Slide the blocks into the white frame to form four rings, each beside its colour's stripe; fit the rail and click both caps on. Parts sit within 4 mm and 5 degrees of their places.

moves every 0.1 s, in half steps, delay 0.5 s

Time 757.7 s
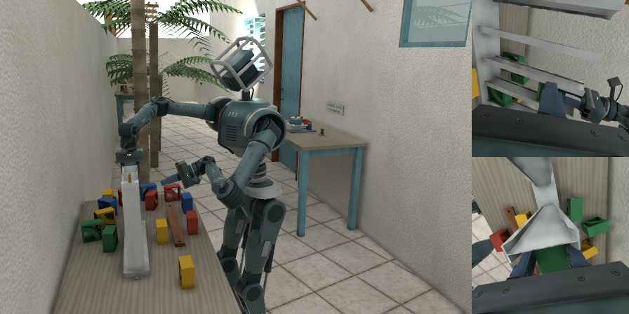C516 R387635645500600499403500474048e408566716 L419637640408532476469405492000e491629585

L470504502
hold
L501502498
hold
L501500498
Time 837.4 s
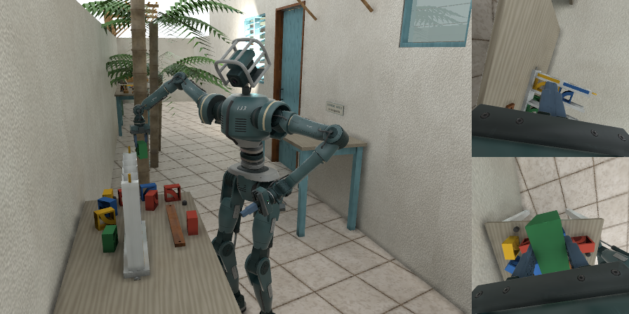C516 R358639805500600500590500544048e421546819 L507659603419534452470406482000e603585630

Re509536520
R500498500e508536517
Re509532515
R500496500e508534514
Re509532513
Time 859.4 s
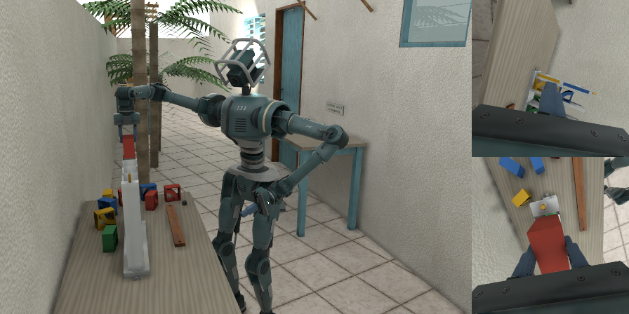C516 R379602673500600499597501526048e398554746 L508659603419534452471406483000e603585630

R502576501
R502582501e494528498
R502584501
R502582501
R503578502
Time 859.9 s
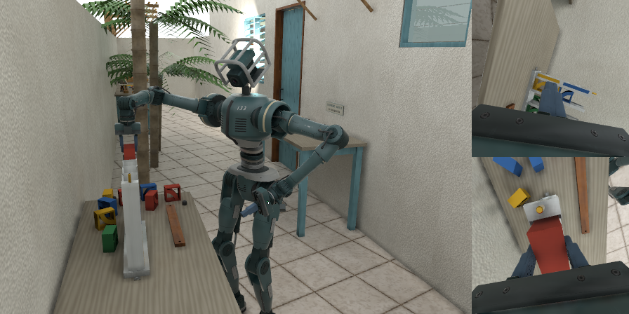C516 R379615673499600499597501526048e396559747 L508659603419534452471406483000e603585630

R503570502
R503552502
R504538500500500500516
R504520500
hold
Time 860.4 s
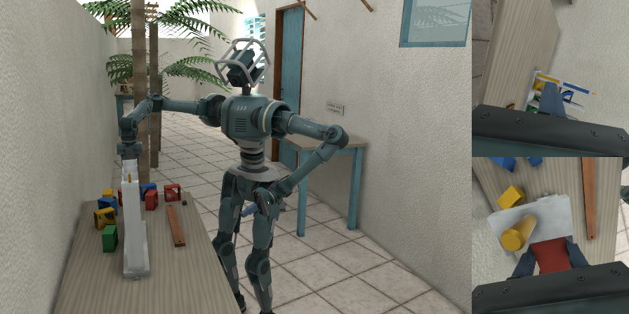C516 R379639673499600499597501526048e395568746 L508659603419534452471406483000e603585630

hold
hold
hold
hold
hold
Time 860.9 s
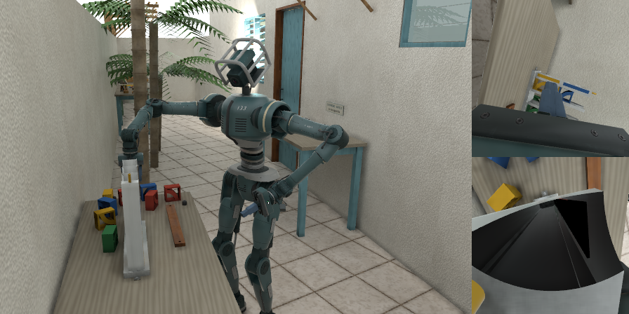C516 R379647673499600499597501526064e395573745 L508659603419534452471406483000e603585630

R497500501
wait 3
R500478500
R498452499
R498424499
R500406500
R500394500
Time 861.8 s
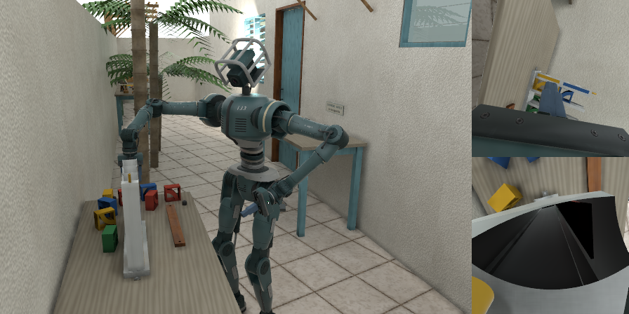C516 R379647673499600499597501526064e394573745 L508659603419534452471406483000e603585630

R499394502
R496416507
R492442521
R480466551500494500500
R469486579500484500500e490490572
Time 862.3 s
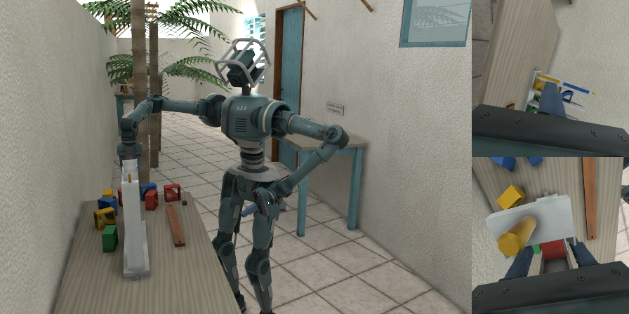C516 R379629673499600499597501526064e395563747 L508659603419534452471406483000e603585630

R462510597501468498500
R462530601501452498500
R463552600501444498500
R464564593500440500500
R468572588502440501500
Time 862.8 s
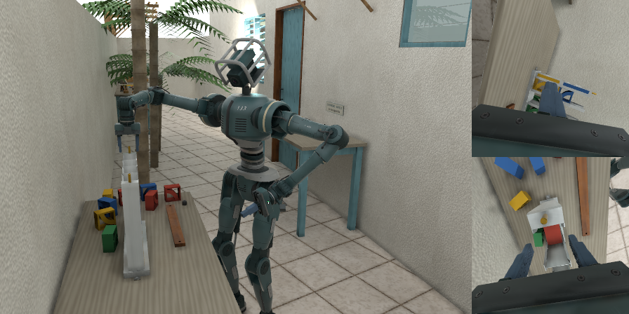C516 R376611681499600498596501530064e395557757 L508660603419534452471406483000e603585630

R469578587502440501500
R469582582500438500500
R470584581501438498500
R470584578500438500500
R470584578500438500500
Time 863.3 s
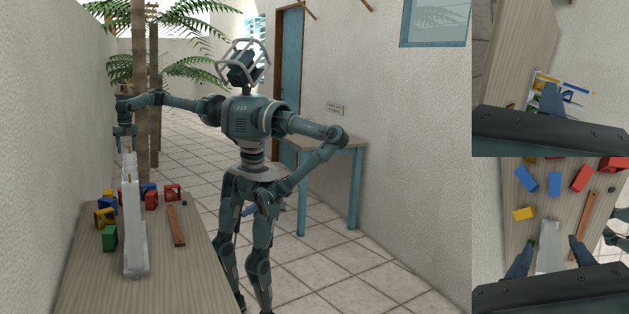C516 R365623708500600498571501571064e393566780 L508659603419534452471406483000e603585630

R471586579500438500500
R471586579500440500500e507520523
R470586578500440500500e504518512
R470586578499440502500
R472584577499450502500
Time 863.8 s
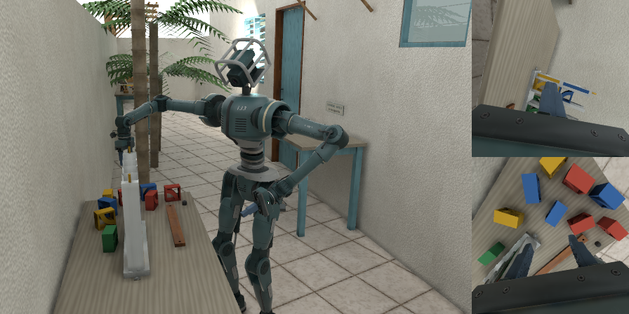C516 R357647730501600499520501598064e396576794 L508659603419534452471406483000e603585630

R474578571500464500500
R479562555502480501500
R484542537501490503500
R493520519
R498506506500500500500
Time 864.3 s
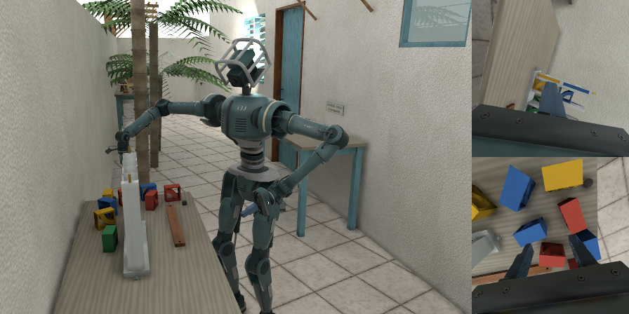C516 R348671752501600500465501594064e397582798 L508659603419534452471406483000e603585630

hold
hold
hold
hold
R499524502
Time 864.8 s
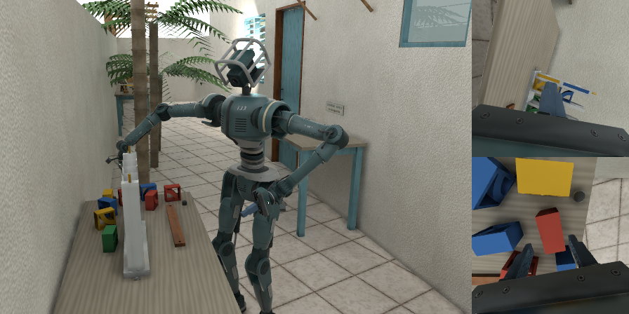C516 R344683764500600500452500588064e397586796 L508659603419534452471406483000e603585630

R498548503
R499552502
R500546500
R500540500
R502534501500500500460
R500520500500500500460
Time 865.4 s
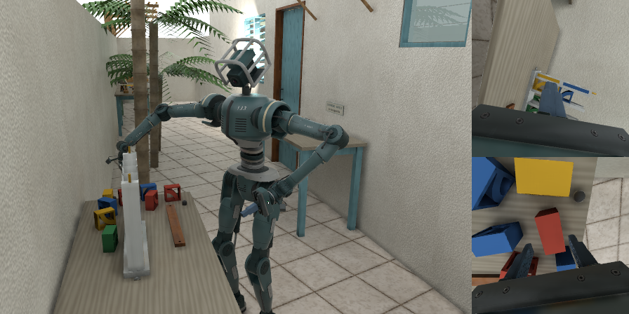C516 R344687764500600500452500588064e396589793 L508659603419534452471406483000e603585630

R499506502500500500460
R500500500500500500460
R500500500500500500490
R500500500500500500490
R500500500500500500490
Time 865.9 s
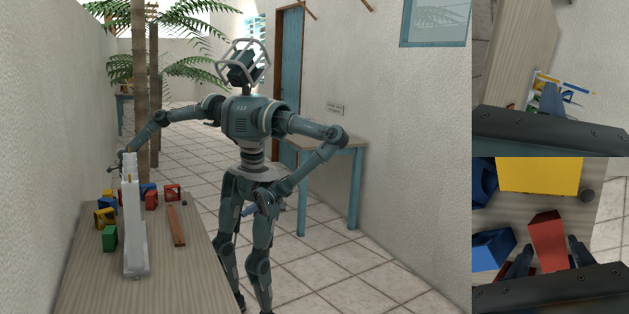C516 R344698764500600500452500588054e396595788 L508659603419534452471406483000e603585630

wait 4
R500476500
R501446498
R497412498
R499388497
R502378494e516444550
R504380486500498500500
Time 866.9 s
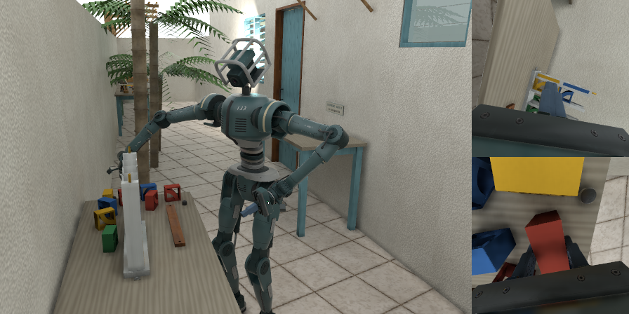C516 R344698764501600500452500588048e396594789 L508659603419534452471406483000e603585630

R510384469500492500500
R518390450500484500500
R522394436500474500500
R524398428500464500500
R527402424498460499500
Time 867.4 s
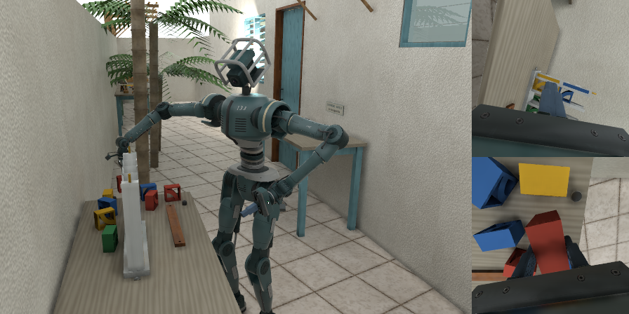C516 R344672763500600500452500588048e399581802 L508659603419534452471406483000e603585630

R528404423498460499500
R529406421500460500500e488466466
R529406421500460500500
R528404423500460500500
R529406421498460499500
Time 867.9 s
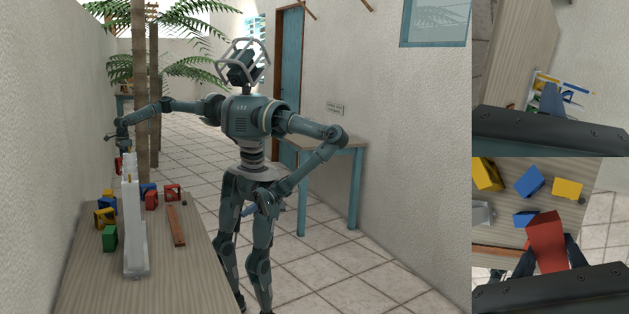C516 R350643748500600501433500574048e399575802 L508659603419534452471406483000e603585630

R529408421498462499500
R530410419500462500500
R531412418499460502500
R532414416499460502500
R532418412500460500500
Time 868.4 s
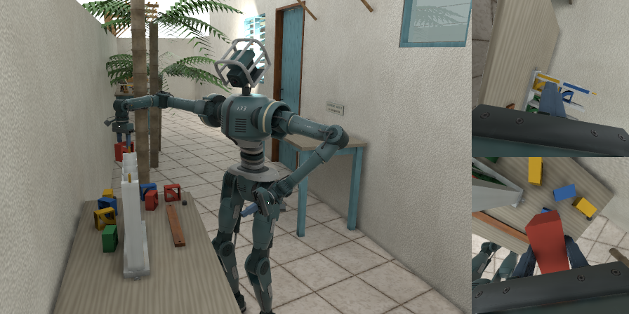C516 R358617727500600501410500543048e395566790 L508659603419534452471406483000e603585630

R536426407500460500500e512456410
R539442401500464500500e518462407
R538460399500466500500e523474403
R536490402500474500500e525490412
R533514414499484502500
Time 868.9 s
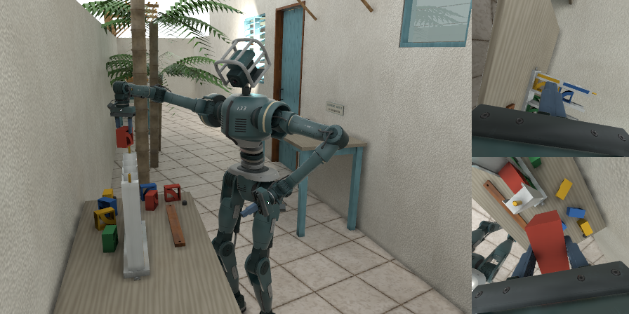C516 R367593704500600500400500506048e395555769 L508659603419534452471406483000e603585630

R522530443500490500500
R511536471498496499500
R504522490
hold
R502496501
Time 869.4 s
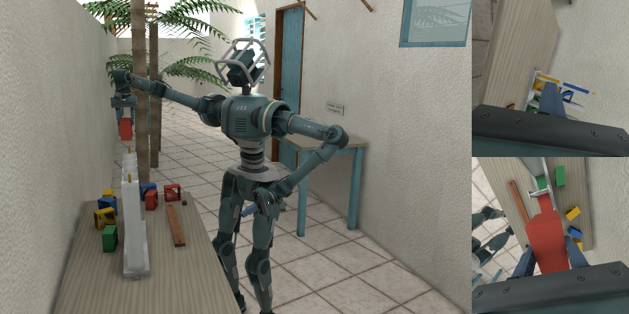C516 R377583677500600501403500476048e400550744 L508660603419534452471406483000e603585630

hold
R501500503
R501518506
R502538508
R501548506
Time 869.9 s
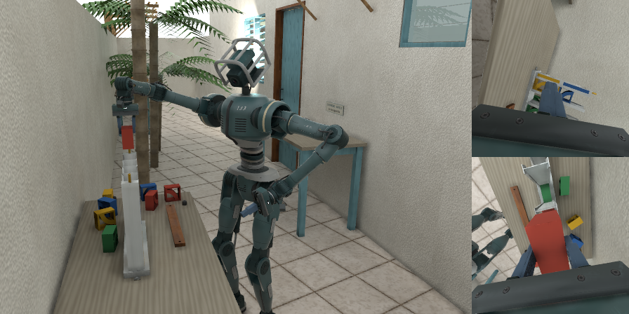C516 R379589671500600500404500473048e400552741 L508659603419534452471406483000e603585630

R501546503503500499500
R502538501
R500530500
R500528500
R502530501
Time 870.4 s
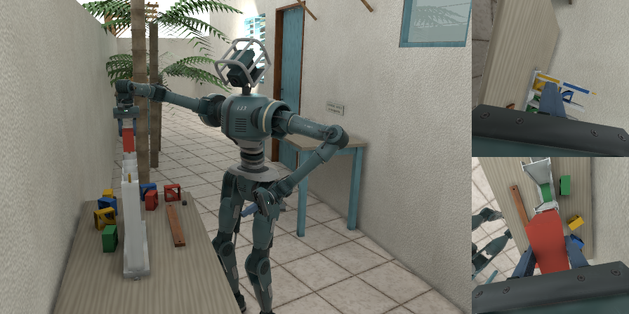C516 R380595672500600500404500473048e398555744 L508659603419534452471406483000e603585630

R502542501
R502554501
R502560501
R502560501
R502548501
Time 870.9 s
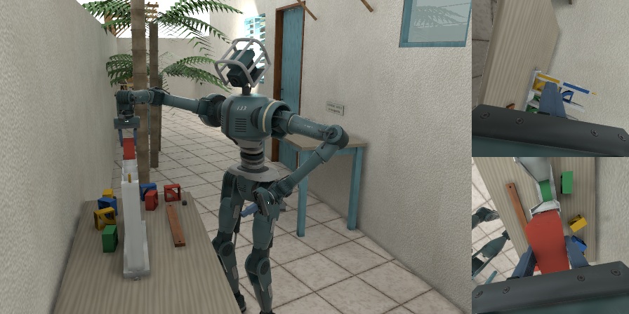C516 R380606672500600501404501473048e397560744 L508659603419534452471406483000e603585630

R502534501500500500516
R502516501
hold
R500500500
hold
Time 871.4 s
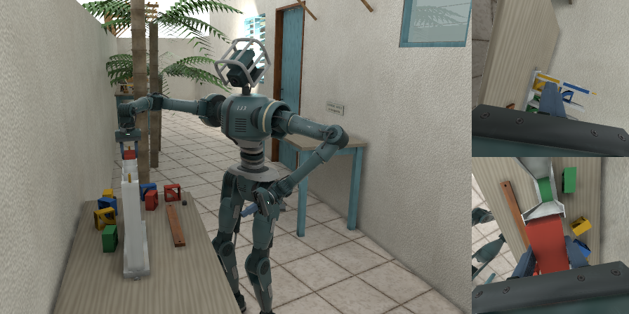C516 R380622672500600501404501473048e395567745 L508659603419534452471406483000e603585630

hold
hold
R500478500e503482502
R500452500
R498432503
R494426513
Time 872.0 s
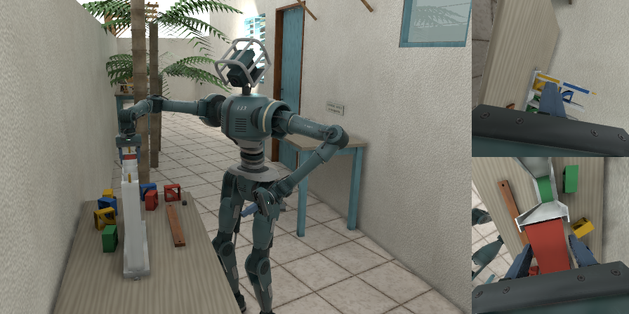C516 R380625672500600501404501473064e395568745 L508659603419534452471406483000e603585630

R483438539
R471458564500498500500
R460486589500496500500
R455512601500492500500
R455540604500492500500
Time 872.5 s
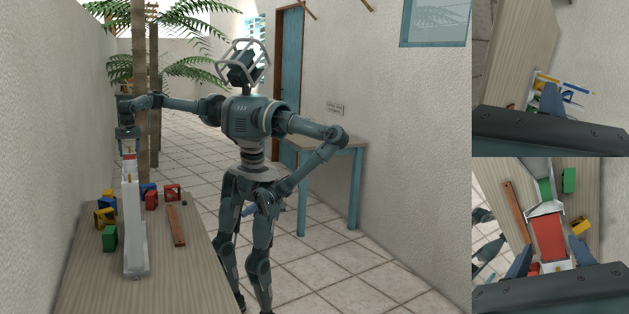C516 R379612673500600501404500473064e396561746 L508659603419534452471406483000e603585630

R458558599500492500500
R461568596501490498500
R461574591501490498500
R463578588500490500500e509526565
R464580586500490500500
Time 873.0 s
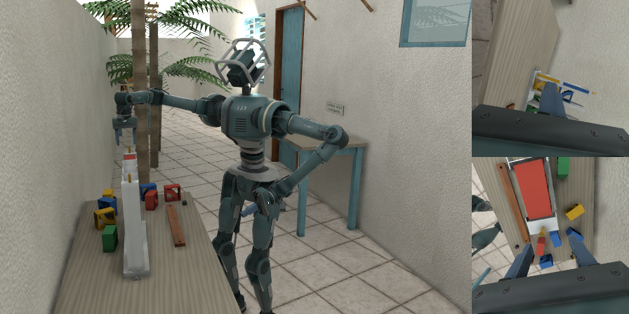C516 R369610697500600500405500468064e393563768 L508659603419534452471406483000e603585630

R463580585500492500500
R463584585500492500500
R464584583500490500500
R464584583500490500500
R464584583500492500500
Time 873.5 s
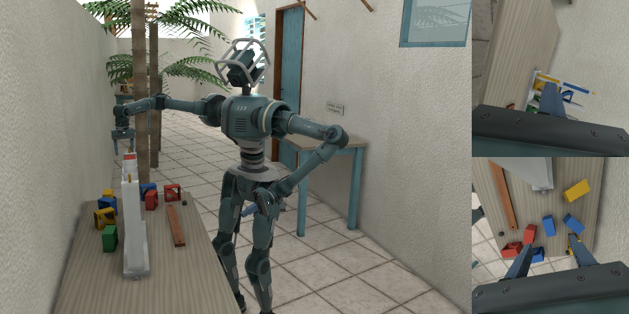C516 R358631722500600500409500459064e394571788 L508659603419534452471406483000e603585630

R465582585500492500500
R465582582499490502500
R465582582499492502500
R465582582500494500500
R467578578500494500500
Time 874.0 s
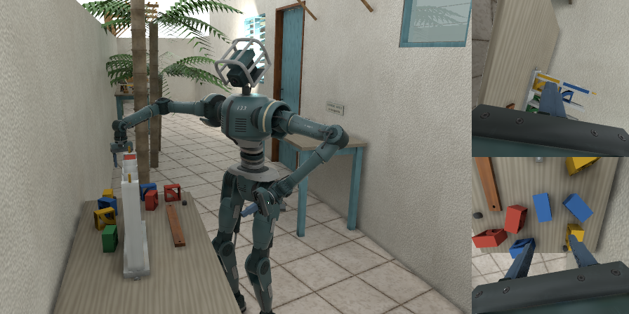C516 R347655746501600500412501452064e397579797 L508659603419534452471406483000e603585630

R473562561
R482540543
R492520521
hold
hold
